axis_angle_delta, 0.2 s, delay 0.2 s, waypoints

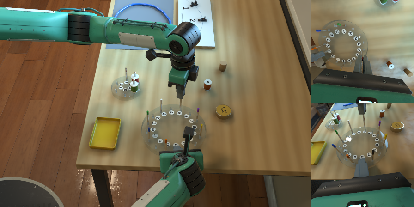R 690 -3 35, 2 79 -61, 100 -2 0, 0. L 720 160 99, 1 0 -100, 43 90 0, 5. Camera 575 -606 918, 6 67 -74, 100 -9 0

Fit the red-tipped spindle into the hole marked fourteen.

right position: 0.0 -0.1 -0.5; rotation: -0.77 -0.55 0.32 0.7; gripper: 0.0
left position: -4.0 -5.9 0.3; rotation: -0.55 -0.82 0.15 0.8; gripper: 0.0
